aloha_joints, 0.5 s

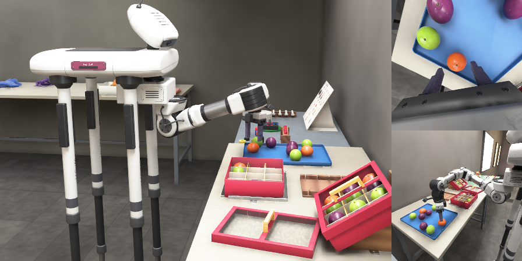R joints 20 110 -86 116 -71 85 49, 570 275 931, 0 0 -100, 72 -70 0, 65. Torso joints 572. Base. Camera 595 -1858 1481, -13 96 -24, 99 14 -1
[0.357, 1.913, -1.505, 2.021, -1.232, 1.483, 0.862, 0.59, 0.572, 0.000, 0.000, 0.000]

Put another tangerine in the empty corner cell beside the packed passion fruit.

[0.358, 1.896, -1.529, 2.035, -1.264, 1.456, 0.869, 0.56, 0.572, 0.000, 0.000, 0.000]
